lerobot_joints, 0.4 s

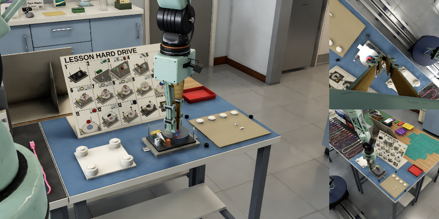R joints -10 50 116 1 14 -91, 699 119 108, -1 0 -100, -98 -18 1, 14. Torso joints 288. Base. Camera -110 -517 665, 69 57 -44, 64 -77 0
{"j1.pos": -10.0, "j2.pos": 50.0, "j3.pos": 116.2, "j4.pos": 0.6, "j5.pos": 14.3, "j6.pos": -90.9, "grip.pos": 8, "t1.pos": 287.6, "forward.pos": 0.0, "left.pos": 0.0, "turn_left.pos": 0.0}

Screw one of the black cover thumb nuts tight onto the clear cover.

{"j1.pos": -8.4, "j2.pos": 51.5, "j3.pos": 110.5, "j4.pos": 1.1, "j5.pos": 18.1, "j6.pos": -130.2, "grip.pos": 0, "t1.pos": 287.6, "forward.pos": 0.0, "left.pos": 0.0, "turn_left.pos": 0.0}
